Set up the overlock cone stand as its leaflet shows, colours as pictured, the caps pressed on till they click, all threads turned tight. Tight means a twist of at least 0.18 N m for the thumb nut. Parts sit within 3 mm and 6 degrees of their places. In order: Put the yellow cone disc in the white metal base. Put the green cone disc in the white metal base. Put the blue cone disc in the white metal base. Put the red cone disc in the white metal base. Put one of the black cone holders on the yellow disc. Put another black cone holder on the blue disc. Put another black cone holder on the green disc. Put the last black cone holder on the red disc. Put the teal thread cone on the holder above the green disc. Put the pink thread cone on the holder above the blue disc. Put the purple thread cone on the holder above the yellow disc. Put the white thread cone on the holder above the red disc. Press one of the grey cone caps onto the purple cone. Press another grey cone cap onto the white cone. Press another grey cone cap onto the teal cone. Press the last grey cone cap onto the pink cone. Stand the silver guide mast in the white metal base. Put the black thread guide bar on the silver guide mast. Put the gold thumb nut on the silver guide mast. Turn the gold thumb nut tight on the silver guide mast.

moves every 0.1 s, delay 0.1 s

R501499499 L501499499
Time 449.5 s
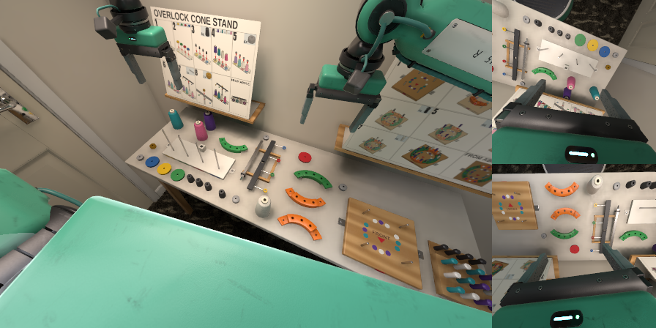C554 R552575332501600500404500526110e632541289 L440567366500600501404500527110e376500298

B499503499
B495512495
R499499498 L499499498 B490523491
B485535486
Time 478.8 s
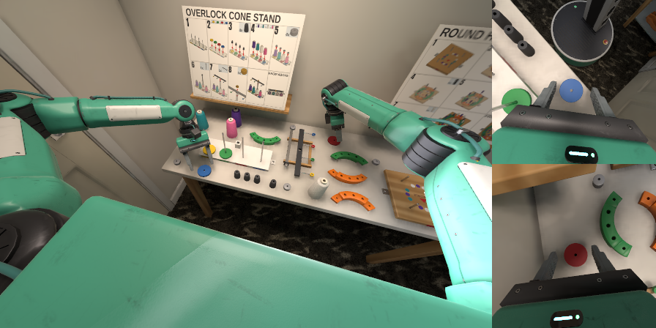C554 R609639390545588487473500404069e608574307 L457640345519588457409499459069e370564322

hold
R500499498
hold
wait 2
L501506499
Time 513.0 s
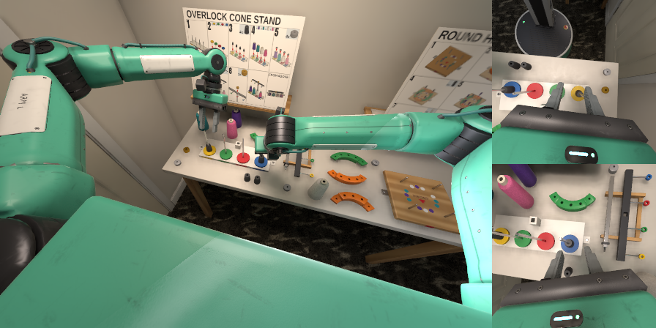C554 R526620349496588546599499510041e618558303 L468612363478588458412500547041e400547342

R558475497500466501500e567486443 L535518465500543500500e539503516
R557475498500466501500e558488442 L536517465500544500500e542502515
R550480498500471500500e544494449 L535519464500543500500e544504514
R541482500501475500500e530497460 L535518465500543499500e548505512
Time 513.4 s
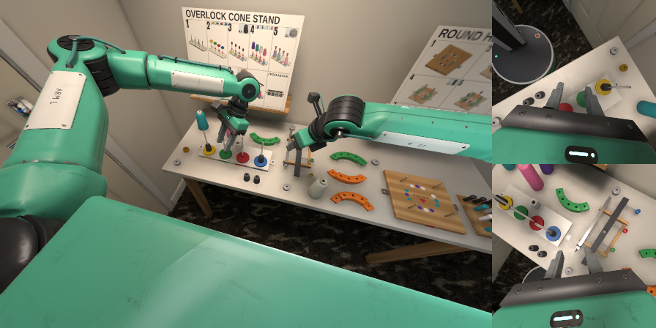C554 R549610348475588539584500554041e642553280 L483619349457588479456500590041e417548349

R530487499500481500500 L534519466500543499500e548507510
R521491499500487500500 L533520469500542500500e548509508
R510495499500493500500 L529525478500535500500e544511505
R503498500 L523529489499525499500
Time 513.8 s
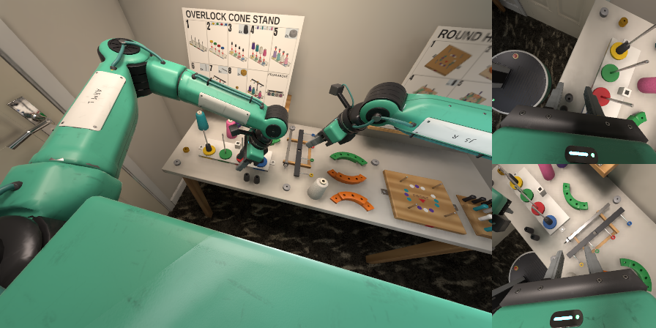C554 R558606348467588534571500570041e648553271 L497629337453588507514500599041e437551352

L514526500499514499500
R498499500 L506519505500506499500
L501511504
hold
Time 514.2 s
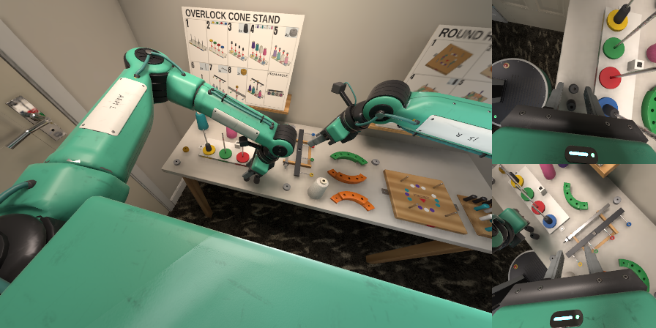C554 R558606348467588533571500570041e648553270 L501637338455588513527500596041e442556352

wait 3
L499499500
R498499500 L498499500
L498500500
hold
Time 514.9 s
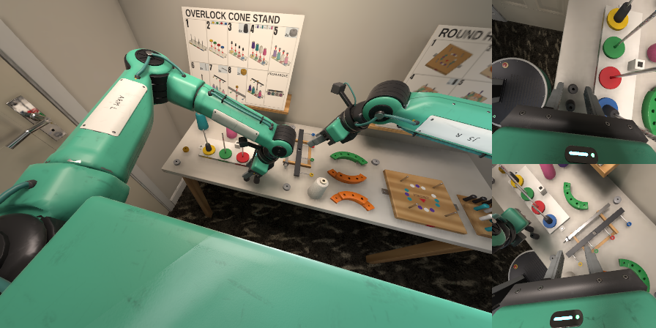C554 R558606348467588533571500570041e647553271 L501637338455588513527500596041e441556352

hold
hold
L500507500
L500516500
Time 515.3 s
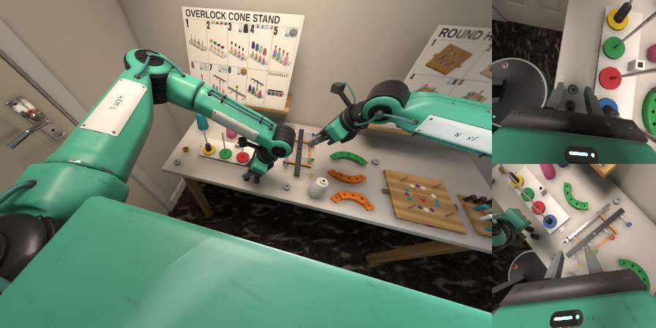C554 R558606348467588533571500570041e647553271 L501638338455588513527500596041e442556353

L500522499
L500522499
L499517500
L499511500500500500460
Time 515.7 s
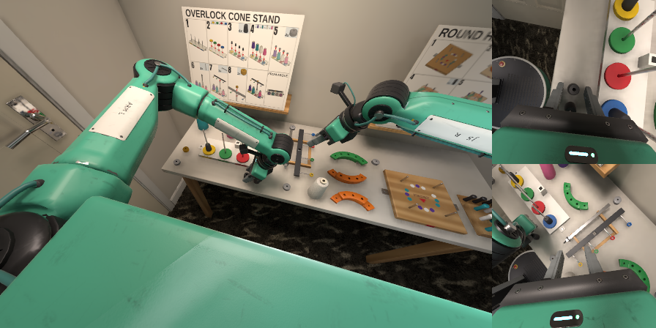C554 R558606348467588533571500570041e647553271 L501647338455588512527500596041e443562352

L499504499500500500460
L499500499500500500468
L499499499
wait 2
L500491499e501493500
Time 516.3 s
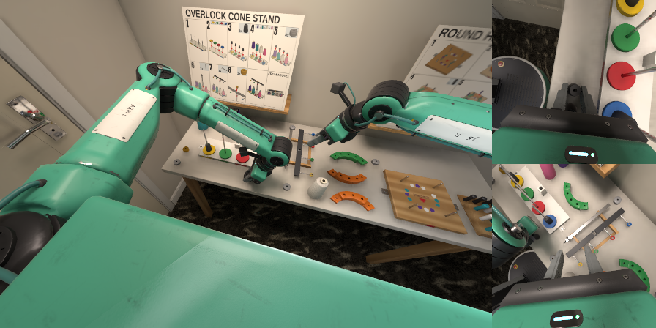C554 R558606348467588533571500570041e647553271 L501648338454588512527500596024e443563352

L499481498500499500500e499487501
L496469494501493500500e493483500
L491464492500485500500e485483500
L485460505500471500500
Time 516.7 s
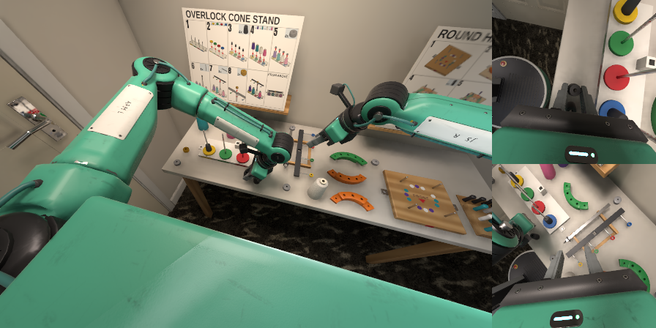C554 R558607348467588533571500570041e647553271 L500640337454588510520499598024e440557352

L480462520500459500500
L477463530500453501500
L477463532500453501500e462488494
L478463532500452500500e463488492
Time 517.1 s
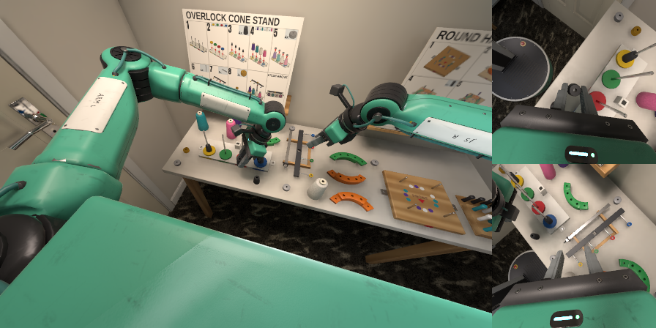C554 R558607348467588533571500570041e648553271 L492625345456588482463500593024e424552351

L478463531500452500500e462488490
L477464531500453500500e464489489
R499499499 L478466531500455501500
L481479527500459501500
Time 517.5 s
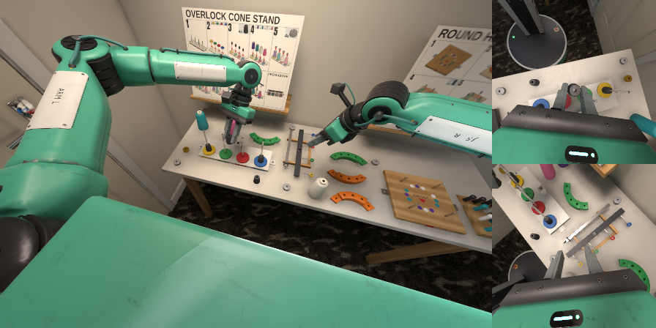C554 R558606348467588533571500570041e648553271 L483609359478588459412500548024e408546346

L485494521500467500500
L491508512501480500500
L497515505501492500500
L500512500
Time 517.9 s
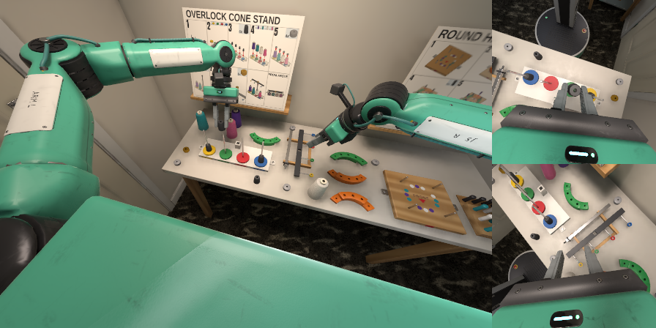C554 R558607348467588533571500570041e648553271 L478608367496588453400500509024e402548343

L500506499
hold
L500500499
L500500499
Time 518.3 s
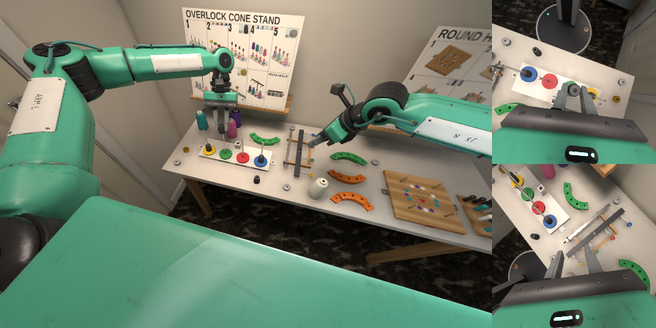C554 R558607348467588533571500570041e648553271 L478611367496588453400500509024e402549343

hold
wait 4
L500499498
hold
hold
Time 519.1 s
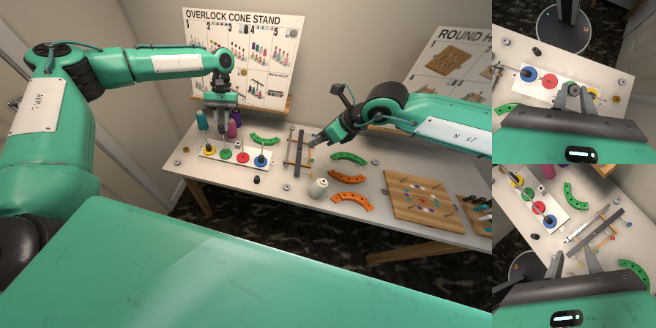C554 R558607348467588533571500570041e648553271 L478611367496588453400500509024e402549343

hold
L500500500
L501502500
L501504500
L500505499e505499502
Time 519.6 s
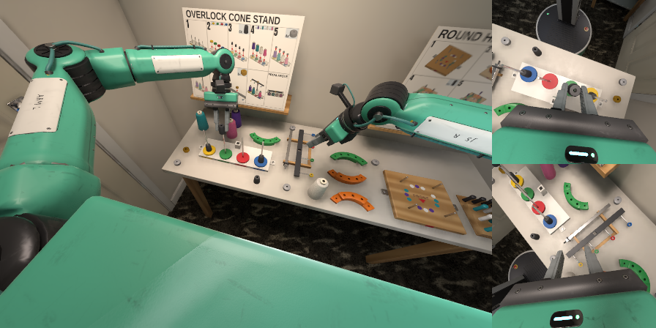C554 R558607348467588533571500570041e648553271 L478612367496588453400500509024e402550344

L500505499e505499502
L500504499e504502502
L500505499
L499506499
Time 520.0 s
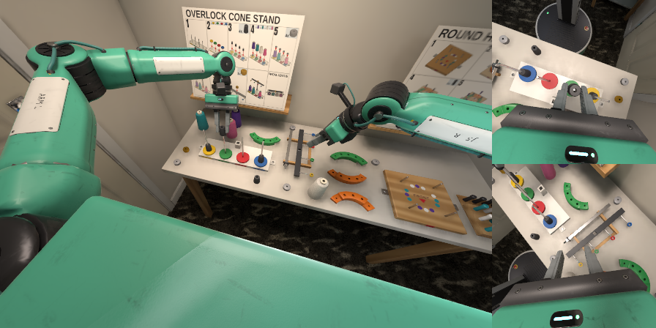C554 R558606348467588533571500570041e648553271 L478614367496588453400500509024e403550344

L500505499
hold
hold
hold
R492503497 L500509499
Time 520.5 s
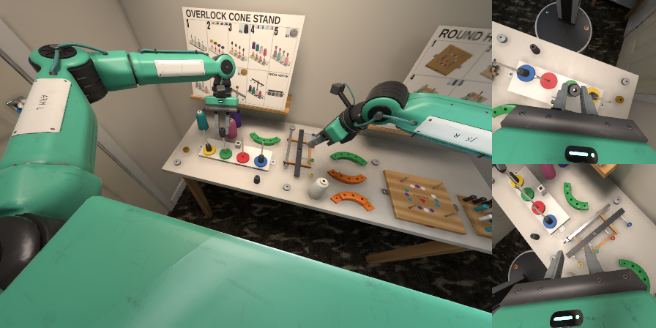C554 R558606348467588533571500570041e648553271 L478615367495588453400500509024e403550344

R483508494 L500521499
R472516491 L500533499
R462521489 L500539499
R452526486 L500542499e508518504
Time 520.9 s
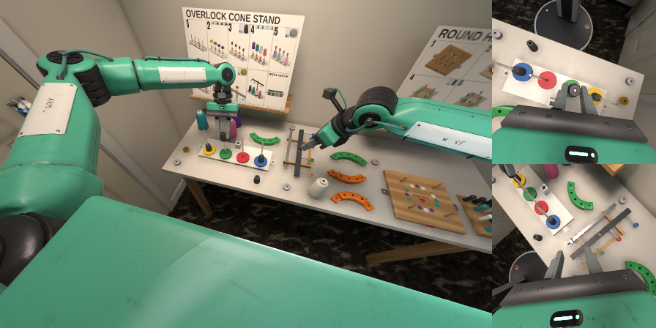C554 R550611346467588533571500570041e643555278 L478626367495588453400500509024e404557345

R446529484 L500539499
R443531482e465516540 L501531499
R444530482 L501521498
R449527483 L501511498
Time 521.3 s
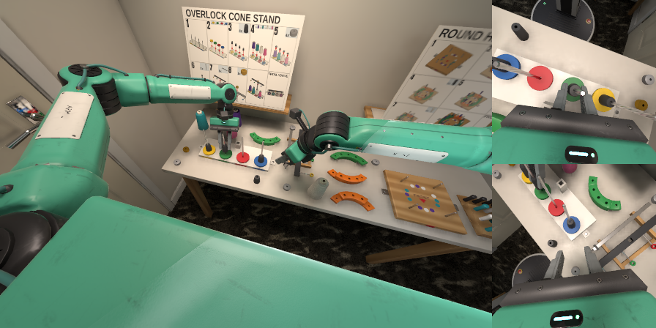C554 R527623340467588533571500570041e630561293 L478640367495588453400500509024e406562346

R458524486 L501504499500500500517
R473522491
R488519495 L500499499
R497511498
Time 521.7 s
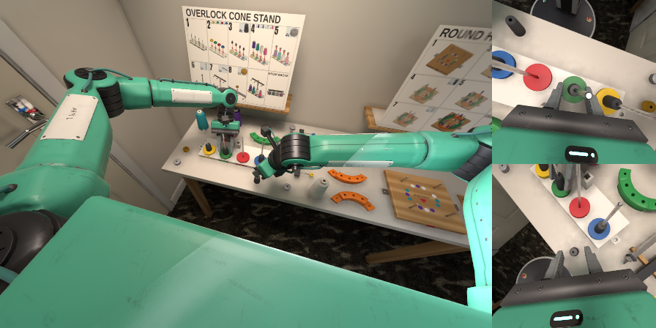C554 R512634335468588533571500570041e620570301 L478642367495588453400500509041e407563346

R500504499500500500500
hold
R500499499
hold
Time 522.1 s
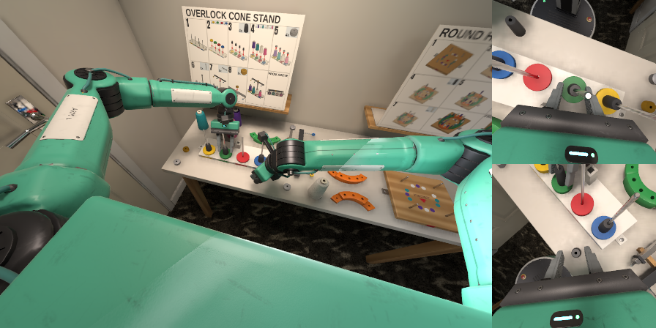C554 R512636335468589533571500570041e619571301 L478642367495588453400500509041e406563346

hold
hold
hold
R502499499
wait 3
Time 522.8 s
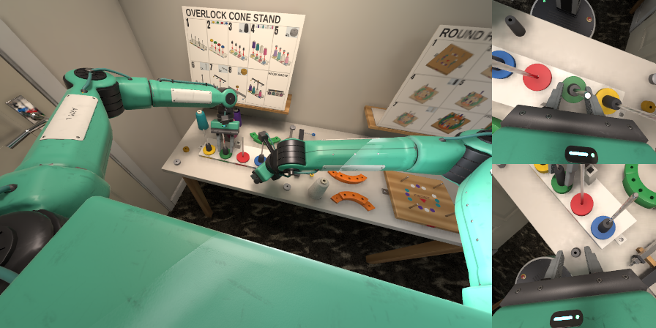C554 R512636335468589533571500570041e619571301 L478642367495588453400500509041e406563346

R501507498
R501516498e499509499
R501522498e498512499
R500522499e498513499
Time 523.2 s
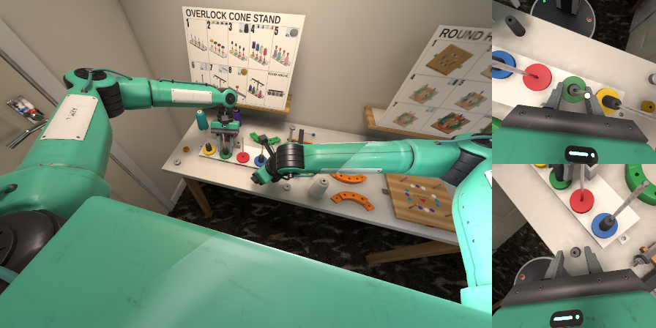C554 R512642335468589533571500570041e619574300 L478643367495588453400500509041e406563346

R500517499e498512499
R500511499500500500460e500508499
R500504498500500500460e499503500
R500500498500500500466
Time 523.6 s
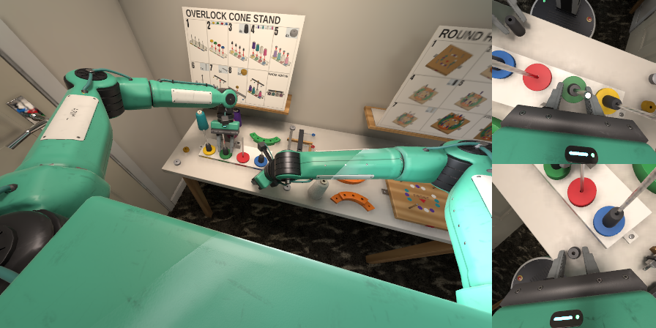C554 R512647335468589533571500570024e619578300 L478643367495588453400500509041e406563346

R500499499
hold
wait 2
R500490499 L501490499
R500479499 L501480501
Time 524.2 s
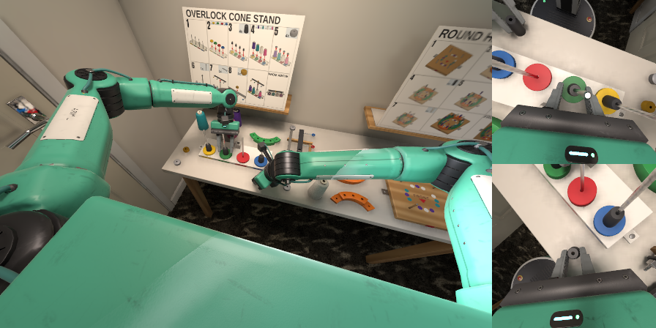C554 R512646335467589533571500570023e619577300 L478642367495588453400500509041e406563346

R499464502501502500500 L500467509500502500500
R497455506500506500500e497473506 L499460518500506500500e510482503
R493447515500514500500e487469512 L495456526500519500500e519479506
R488445524500522500500e475470518 L489458530500533500500e524481507
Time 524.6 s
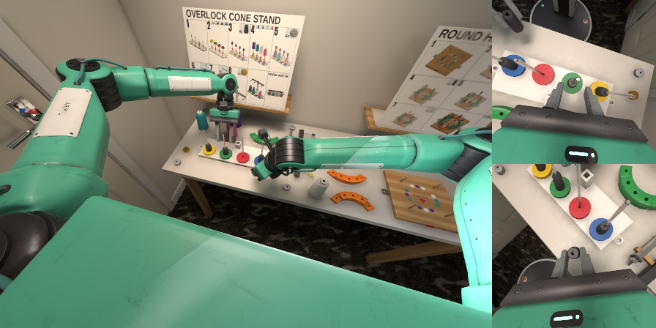C554 R511629338471588536578500563023e617567303 L477627374490588454402500521041e409556347

R482450535500532499500e460474524 L484467528500543500500e524482506
R478457542500539499500e448477527 L482476524500547500500e517484503
R478467542500539500500e444482524 L480482521500548500500e513477501
R480476537501535500500 L480483521500549500500e507474498
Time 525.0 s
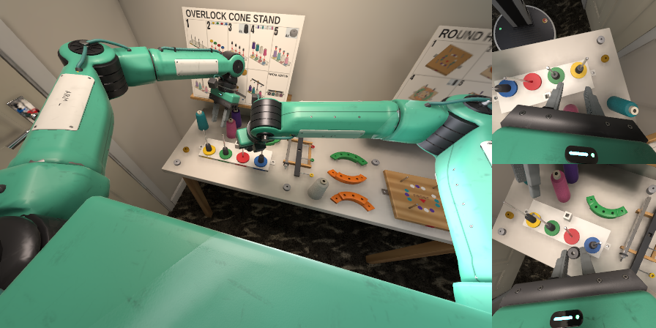C555 R502611354492589545599500517023e598557312 L470616385465588469434501575041e416547348

R487489526501525500500 L481482521500549500500e499478496
R493499515501515500500 L482483520500549500500e490485494
R498503507501507500500 L481483520501549500500e482486492
R499503501 L481483520501548500500e475488489
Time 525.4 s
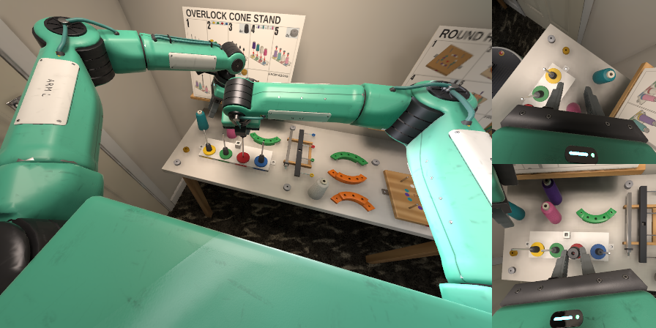C555 R498609362504588546600500491023e586555316 L462609394453588500500500600041e411539345

R500501499500500500500 L481483521500548500500e470490486
L481484521500548500500e464499484
L481483521500549500500
L482483520500547500500
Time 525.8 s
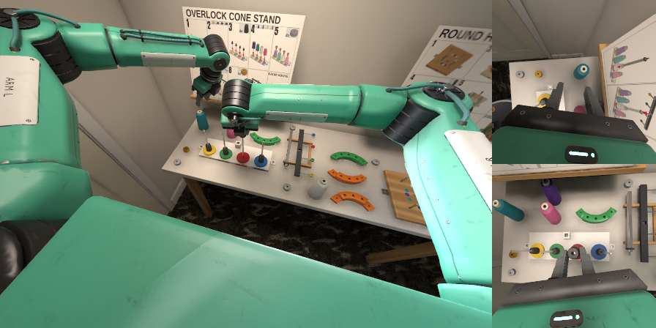C554 R498609362504589546600500491023e586556316 L453602403464588530564500576041e396537338

L484484517500542500500
L487487514500536499500e470504481
L491490511501528499500e478503485
L494493507501519500500
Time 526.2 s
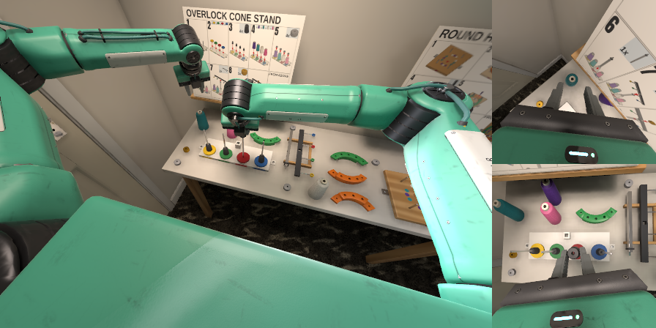C554 R498609363504589546600500491023e587556316 L448597410485588544594500534041e383538329

L497496503500510500500
hold
hold
hold
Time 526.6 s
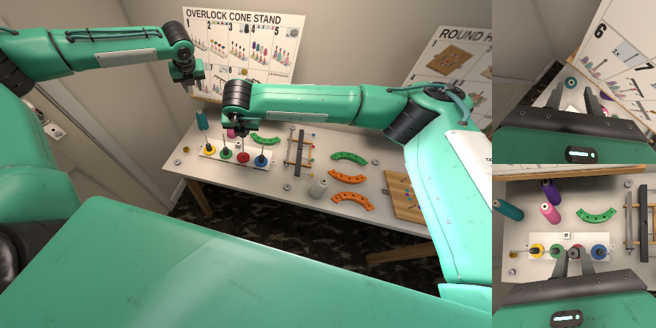C554 R498609363504589546600500491023e587556316 L447596411489588545597500525041e381538328

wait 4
R501501499
R501503498
R501504498
R501505498
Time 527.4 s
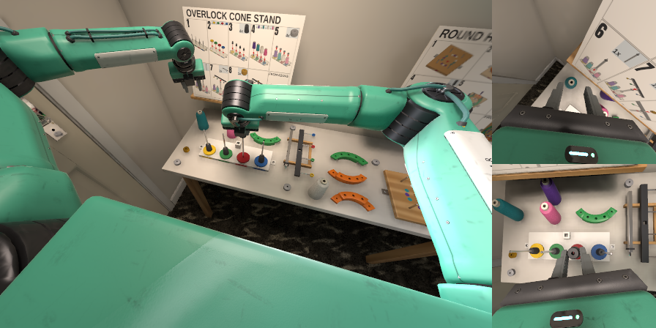C554 R498610362504589546600500491023e587556316 L447596411488588545597500525041e381538328

R501505498
R501505499
R501505499
R501505499
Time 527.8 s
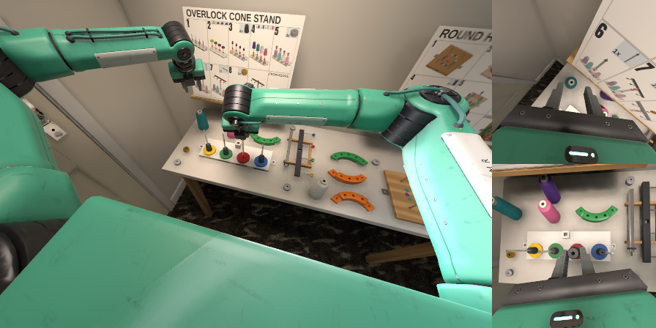C554 R498613362504589546600500491023e587558316 L447596411488588545597500525041e381538328

R501505499
R501504499
hold
R501500499
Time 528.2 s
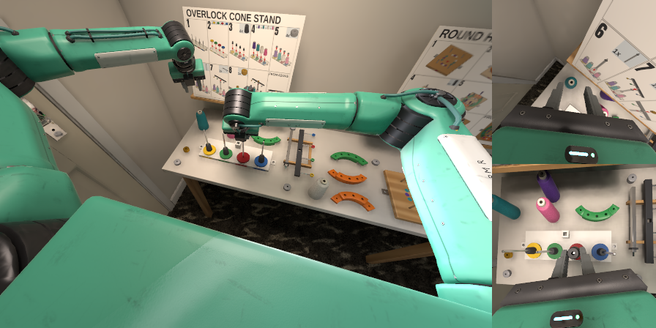C554 R499615362504589546600500491023e587559316 L447596411488588545597500525041e381538328

hold
hold
R501509498 L501507498
R501521498 L501517498
R501533499 L501529499
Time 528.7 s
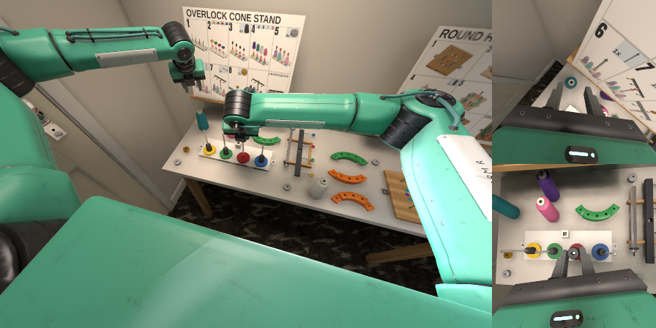C554 R499618362504588547600500491023e587561316 L447598411489588545597500525041e381540329

R500539499 L501537499500500500520
R500541498 L500541498e504513506
R500539498 L500540498
R501530498 L501533498
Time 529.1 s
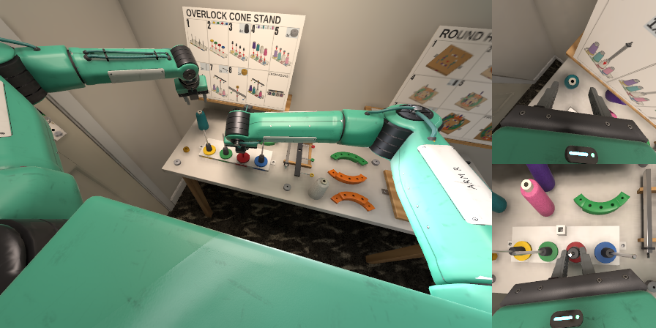C555 R499634362505589546600500491023e585571316 L447614411488588545597500525061e382545330

R501521498 L501526499
R501511499 L501513499
R501505499500500500519
R501503499 L501499498
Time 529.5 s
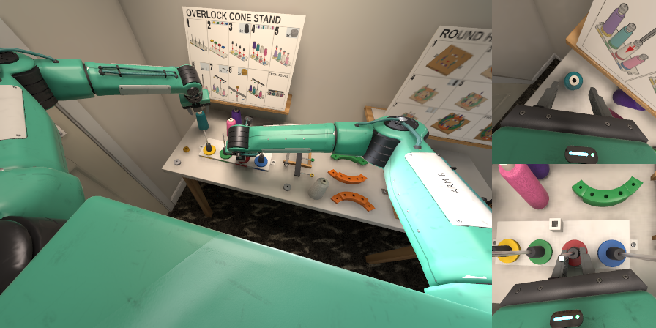C554 R499642362504588547600500491027e585575316 L447623411488588545597500525061e382548332

hold
hold
hold
hold
R500499499
